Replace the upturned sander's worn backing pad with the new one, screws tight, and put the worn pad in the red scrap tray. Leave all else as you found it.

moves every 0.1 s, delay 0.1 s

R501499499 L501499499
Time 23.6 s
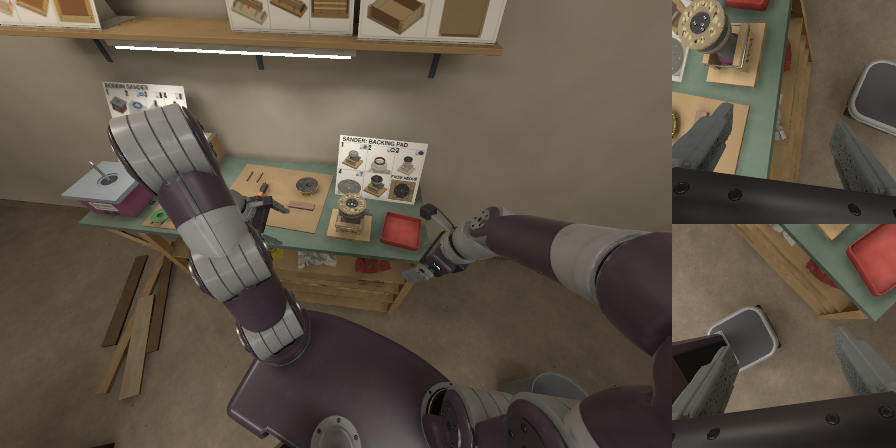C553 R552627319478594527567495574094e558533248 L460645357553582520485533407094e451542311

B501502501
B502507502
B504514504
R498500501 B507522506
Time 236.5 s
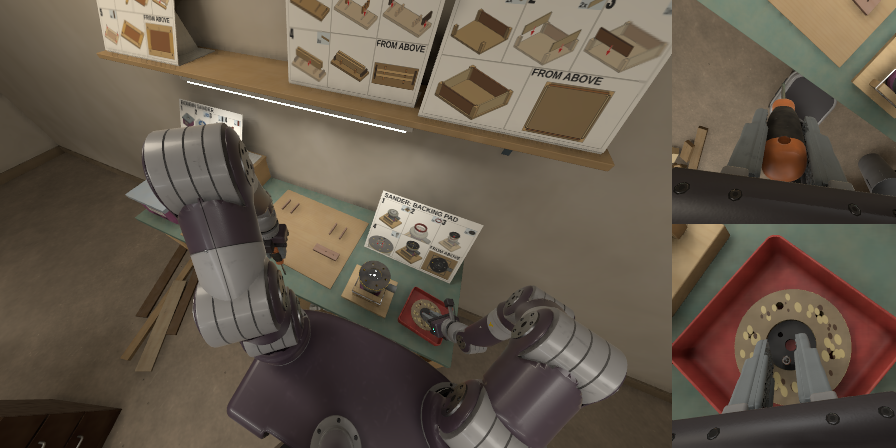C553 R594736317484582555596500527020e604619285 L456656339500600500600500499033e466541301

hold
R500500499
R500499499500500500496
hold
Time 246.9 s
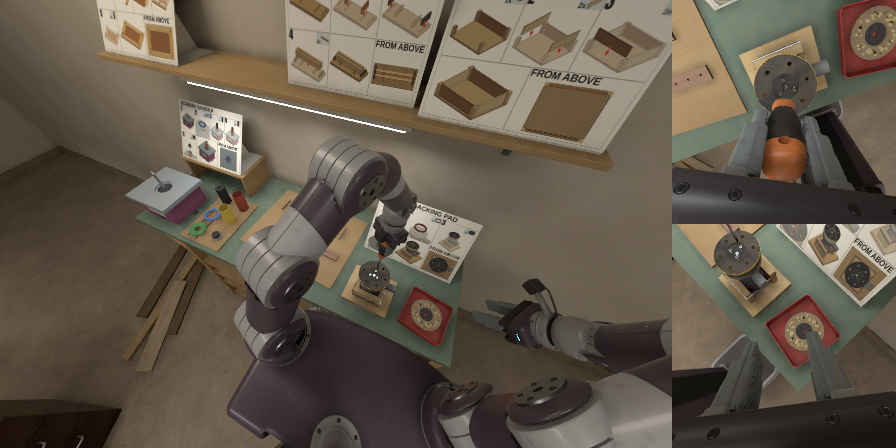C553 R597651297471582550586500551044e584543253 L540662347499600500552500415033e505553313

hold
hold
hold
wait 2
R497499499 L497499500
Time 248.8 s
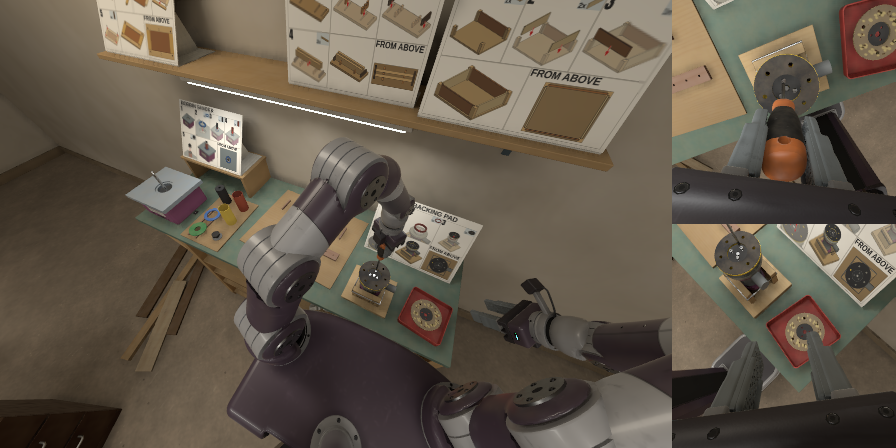C553 R596651297471582550586500551044e584543253 L540664347500600500552500415033e506555314

R499499499 L499501500
L499501500
L499501499
L499503499
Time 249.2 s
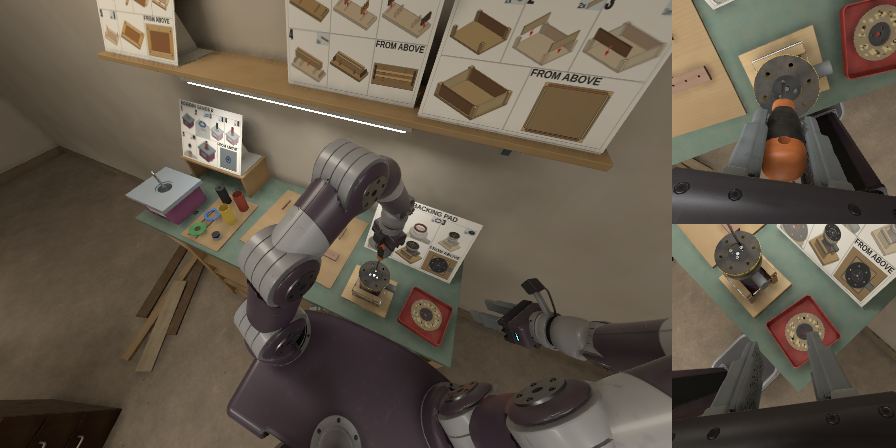C553 R596651297471582550586500551044e584543253 L540665347500600500552500415033e506555315

L499505499500503500500
L499504499500522500500
L498501499500543499500
L498501499500554499500
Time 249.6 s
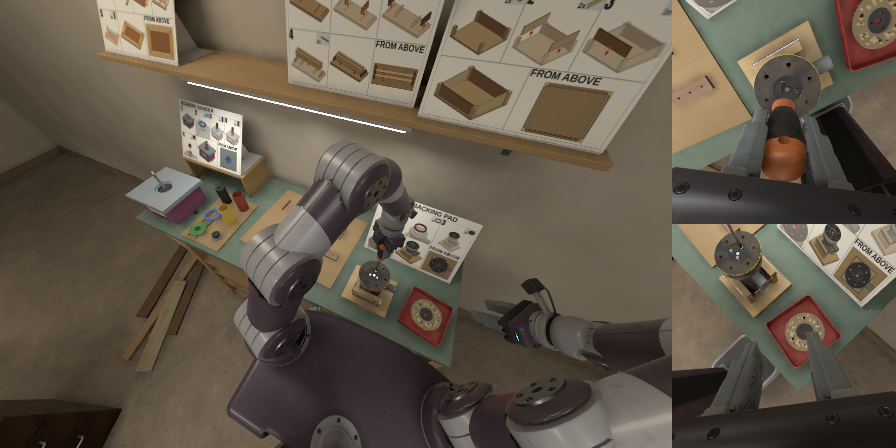C553 R596651297471582550586500551044e584543254 L540666347499600500534500406033e507556315

L498500499500556500500
L498500499501556500500
L498500499501556500500
L498500499500556500500
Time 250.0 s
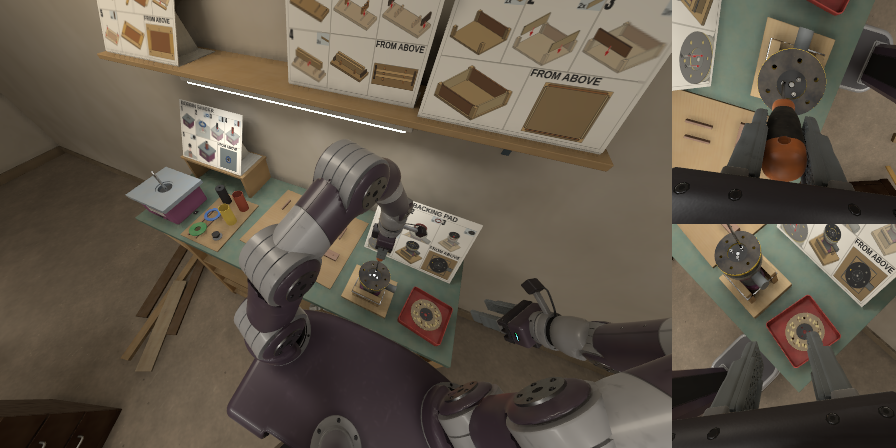C553 R596651297471582550586500551044e584543254 L540667347500600500455500411033e507556315

L499500500500556500500
L499500500500556500500
L499500500500556500500
L499500500501556500500
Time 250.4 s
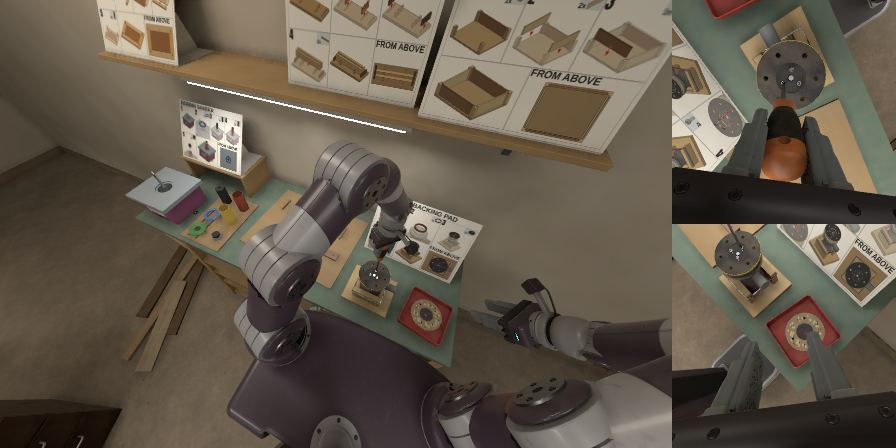C553 R596651297471582550586500551044e584543253 L539667347500600500404500472033e507556315

L499500500501556500500
L499500500501556500500
L499500500500556500500
L499500500500556500500
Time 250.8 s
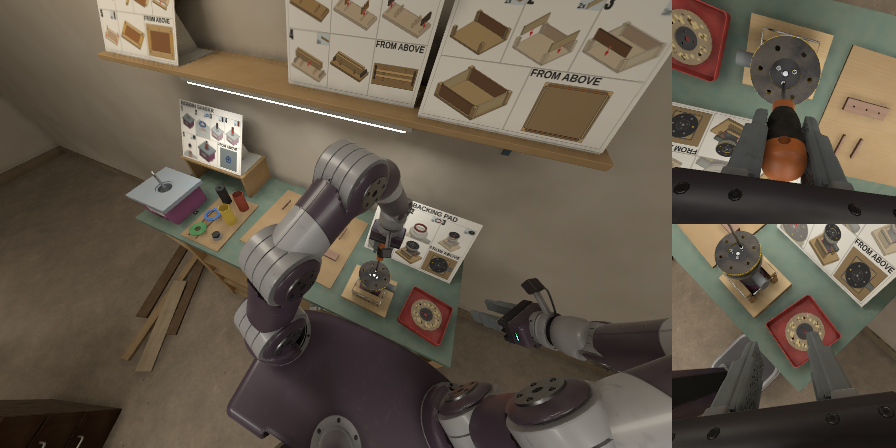C553 R596651297471582550586500551044e584543254 L539667348500600500414500550033e507556315

L499500500500556500500
L500500499501556500500
L500500499501556500500
L500500499501556500500
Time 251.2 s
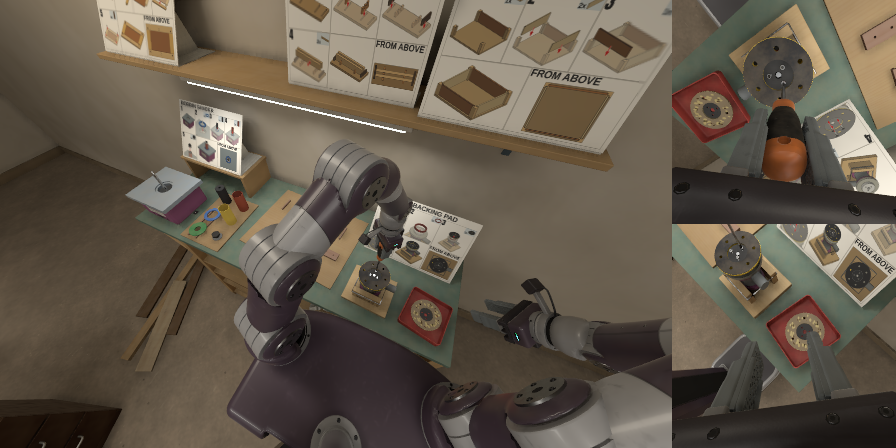C553 R596651297471582550586500551044e584543253 L540667348500600500477500597033e507556315

L500500500500556500500
L500500500500556500500
L499500499500556500500
L499500498501556500500
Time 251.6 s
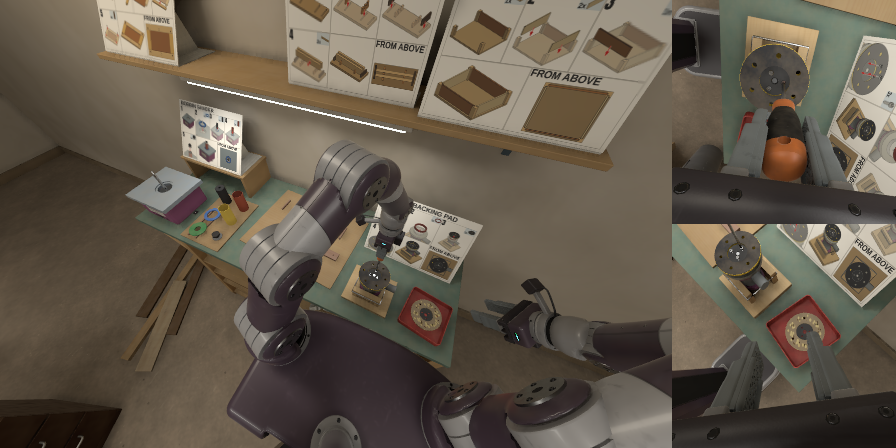C553 R596651297471582550586500551044e584543253 L540667348499600500555501584033e507556315

L499500498501552500500
L499500499500533500500
L499500500500513500500
hold
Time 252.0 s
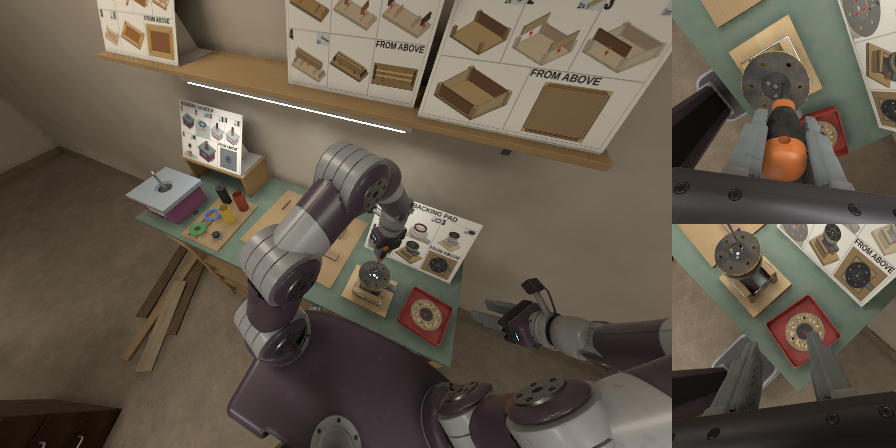C553 R596651297471582550586500551044e584543254 L540667348500600500592500538033e507556315

hold
L499496499500492499500
L499493499500481499500
L499494500499465499500
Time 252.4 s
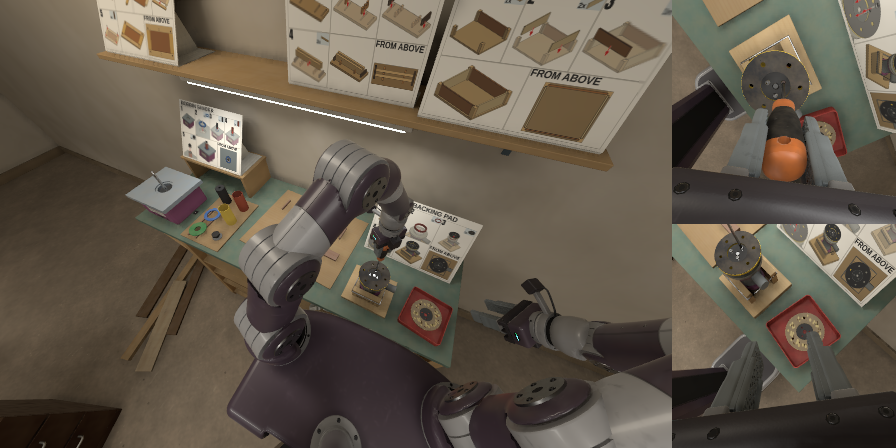C553 R596651297471582550586500551044e584543253 L540666347500600500590500544033e507556315

L498497500499451500500
L498499500500444500500
L498499499500443500500
L498499499500443500500
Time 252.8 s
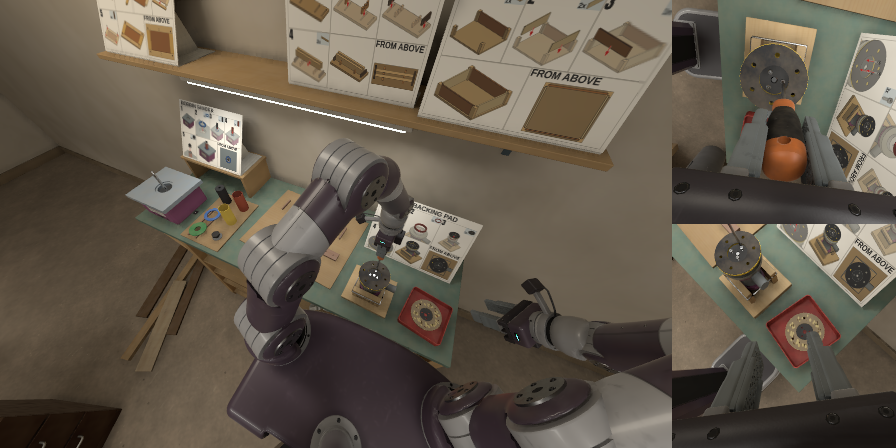C553 R596651297471582550586500551044e584543253 L540665348500600500539500592033e506555315

L498499499499444500500
L498499499499443499500
L498499499500442499500
L498499498500442500500
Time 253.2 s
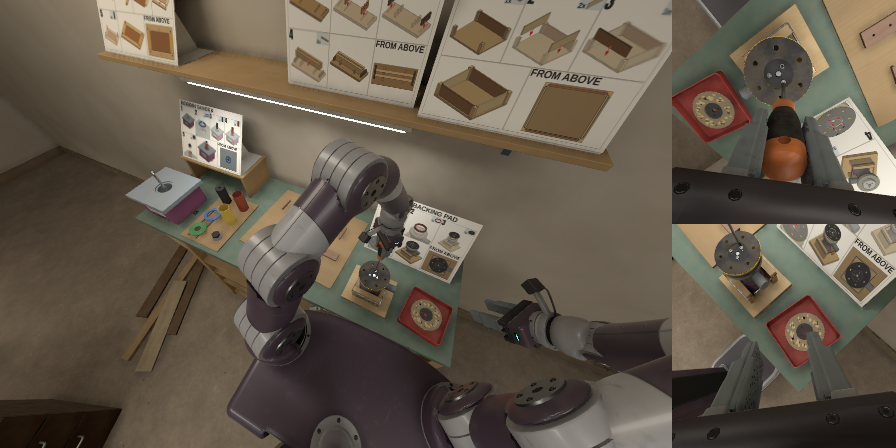C553 R596651297471582550586500551044e584543253 L539665348500600500459500591033e506555315

L498499498500443500500
L499499499500443499500
L499499499500443499500
L498499498500443499500
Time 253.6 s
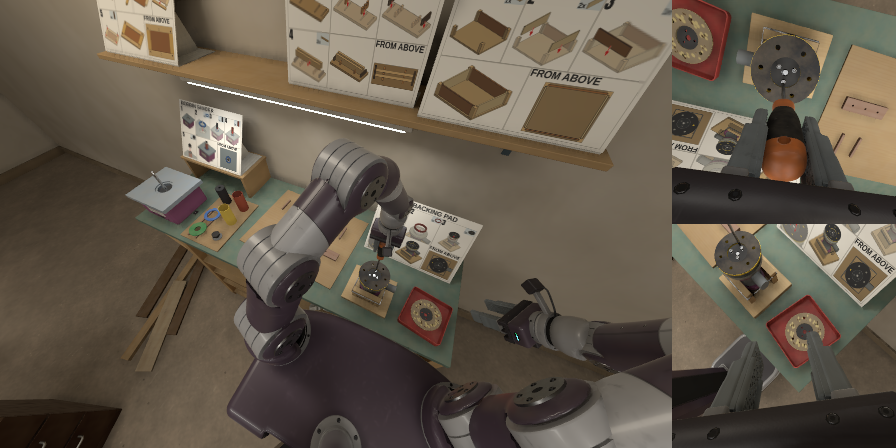C553 R596651297471582550586500551044e584543253 L539665348500600500405500531033e506555315

L498499498500443499500
L499499498500443499500
L499498499499442499500
L500498499499442500500
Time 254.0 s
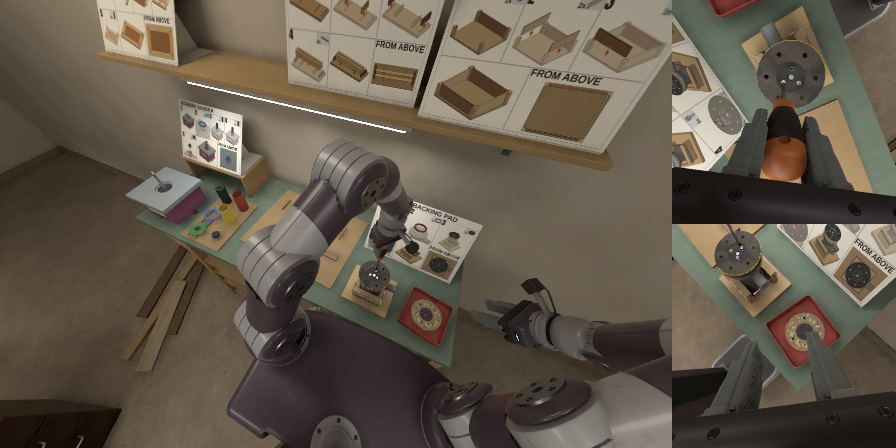C553 R596651297471582550586500551044e584543253 L539665347500600500413500451033e506555314

L500499499500443500500
L499499499500443500500
L499499499500442499500
L499499499500442499500
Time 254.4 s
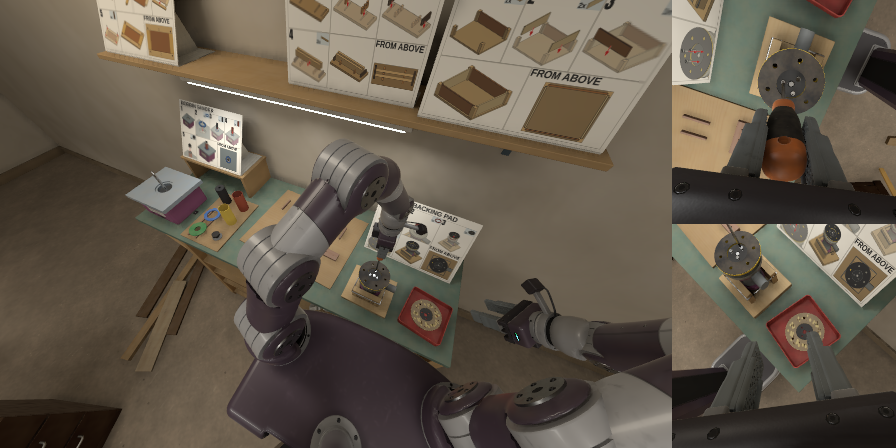C553 R596651297471582550586500551044e584543253 L540665347500600500478500402033e506555314

L499500499500445500500
L499502499500458500500
L499505499501476500500
L499504499501510500500
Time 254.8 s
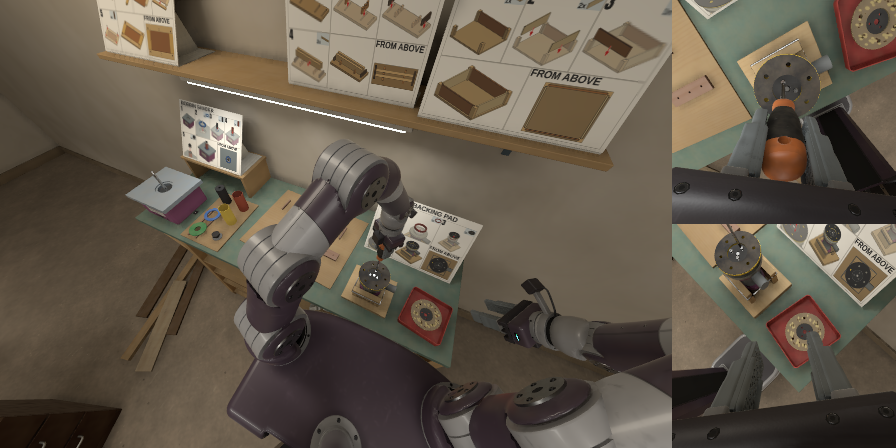C553 R596651297471582550586500551044e584543253 L540666347500600500545500411033e507556315

L498501499500539500500
L498500499500553500500
L498500499500555500500
L498500500500556500500
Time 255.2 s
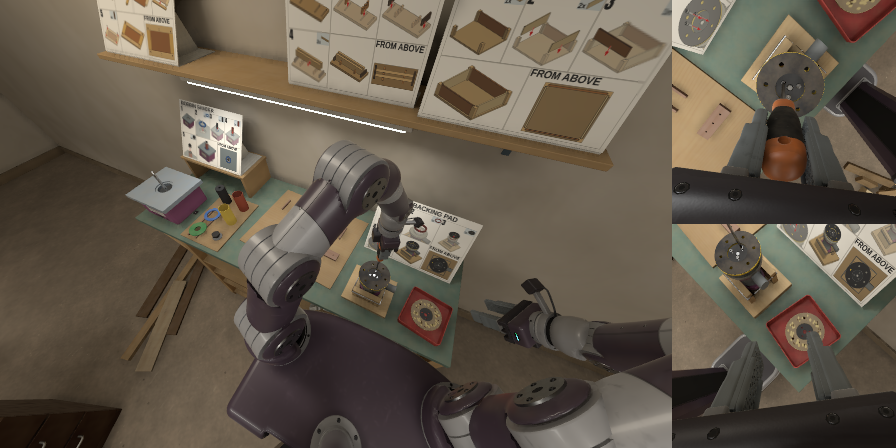C553 R596651297471582550586500551044e584543254 L540667347500600500493500400033e507556315

L498500500500556500500
L498500500500556501500
L499500499501556501500
L498500500501556500500
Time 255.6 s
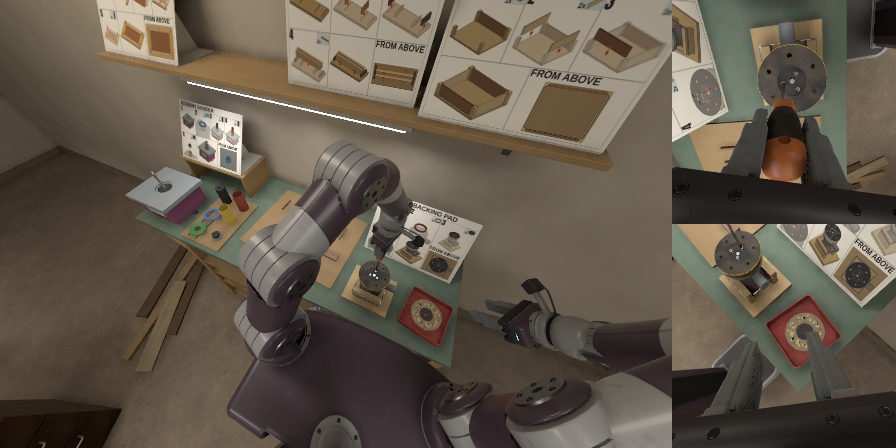C553 R596651297471582550586500551044e584543254 L539667347500600500423500437033e507556315

L498500500500556500500
L499500500500556500500
L499500500501556501500
L499500500501556500500
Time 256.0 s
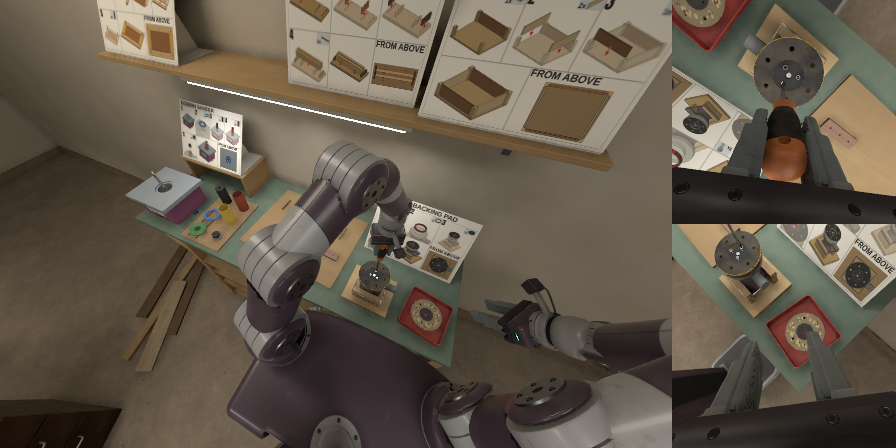C553 R596651297471582550586500551044e584543253 L539667347500600500401500513033e507556315

L499500500501555500500
L500500500501556500500
L500500500501557500500
L500500500500556500500
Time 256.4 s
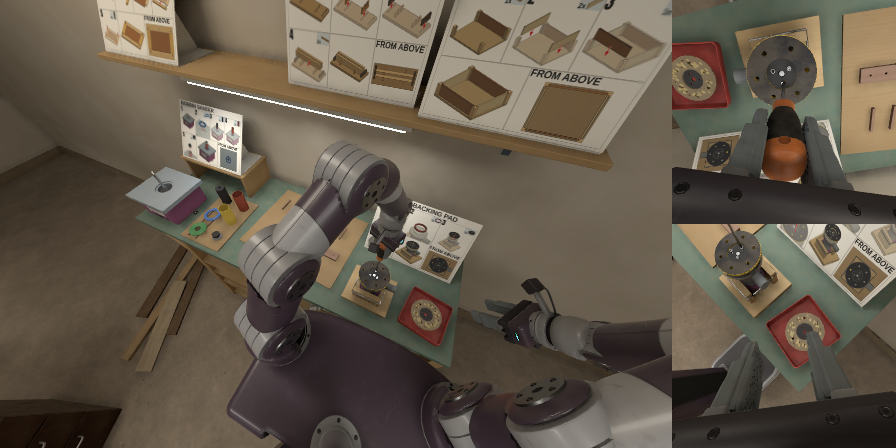C553 R596651297471582550586500551044e584543254 L539667348500600500441500581033e507556315

L500500500500556500500
L500500500501556500500
L500500499501556500500
L500500499501556500500
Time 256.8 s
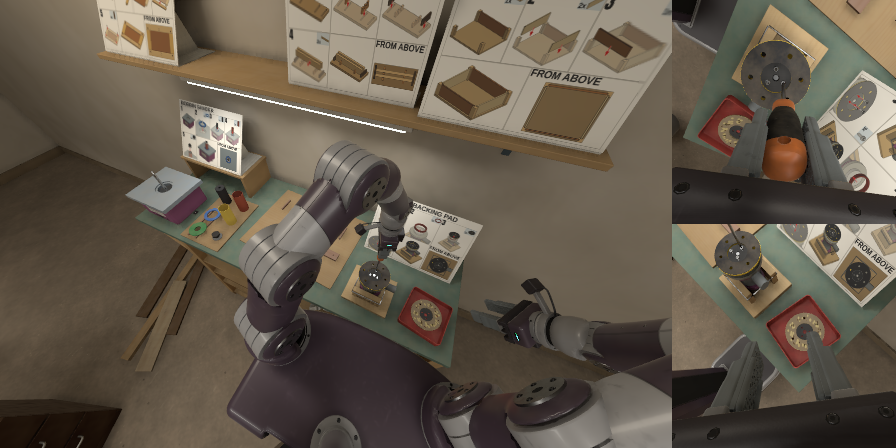C553 R596651297471582550586500551044e584543253 L540667348499600500518500598033e507557315

L499500499500556500500
L499500499500556500500
L499500499500552500500
L499500499500533500500
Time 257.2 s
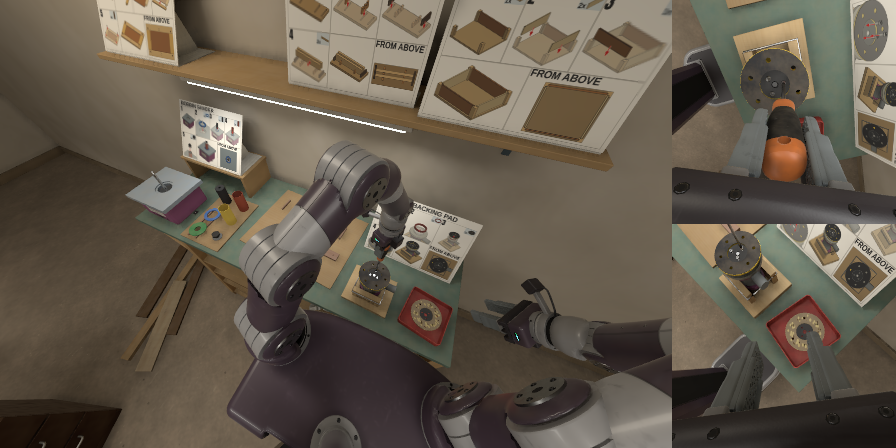C553 R596651297471582550586500551044e584543253 L540667348499600500583501555033e507557315

L499500499500513499500
hold
hold
L499496499500491500500
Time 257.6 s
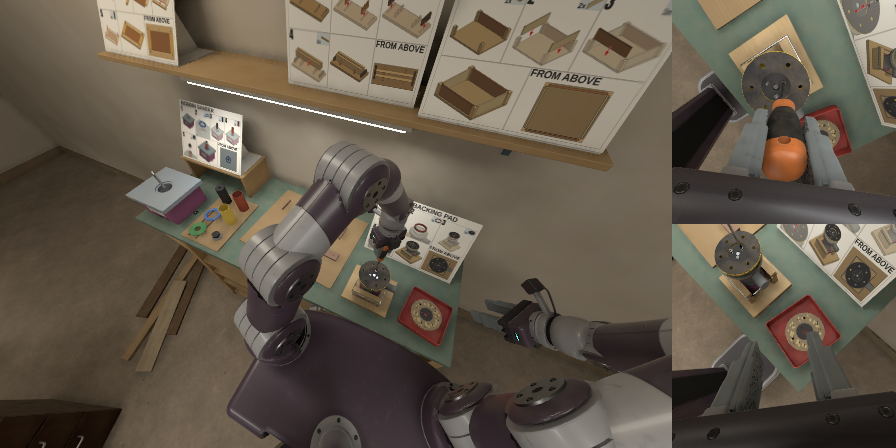C553 R596651297471582550586500551044e584543254 L540667348500600500593500537033e507557315

L499493499500481500500
L499494500500465499500
L498497500500451499500
L498499499500444500500
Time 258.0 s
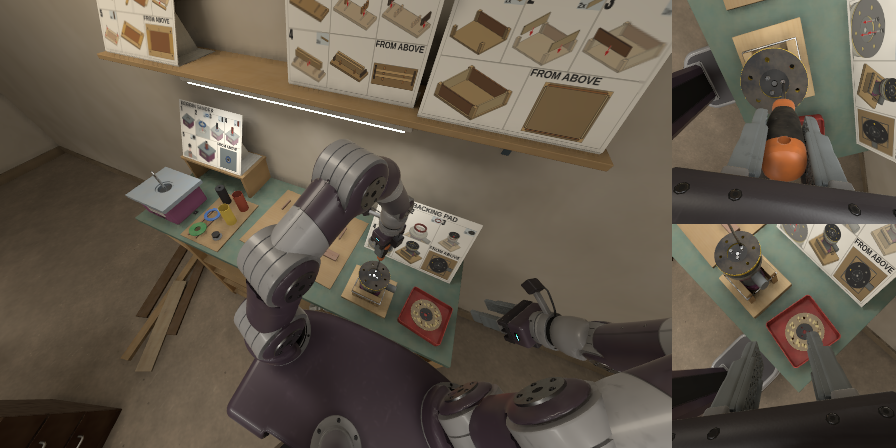C553 R596651297471582550586500551044e583543253 L540665348500600500573500568033e506556315

L498499499499443500500
L498499500499443499500
L498499500500443499500
L498499499500443500500
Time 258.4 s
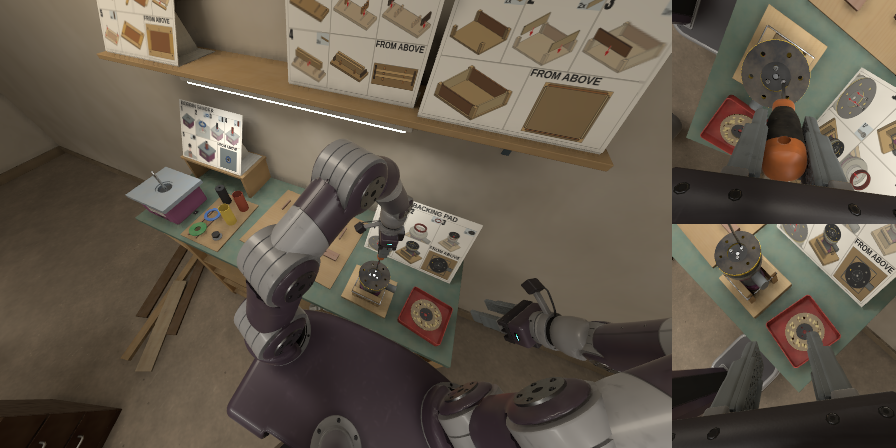C553 R596651297471582550586500551044e584543253 L540665348500600500500500600033e506556315

L498499498500442500500
L498499498499442499500
L499499498499443499500
L499499499500443500500
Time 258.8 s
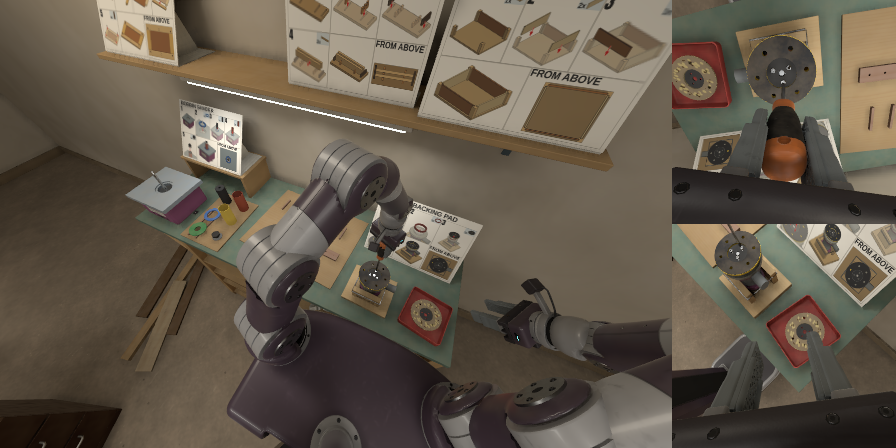C553 R596651297471582550586500551044e584543253 L539665347500600500425500567033e506556315

L499499499500443500500
L499499499500443499500
L498498498500443499500
L498498498500442499500
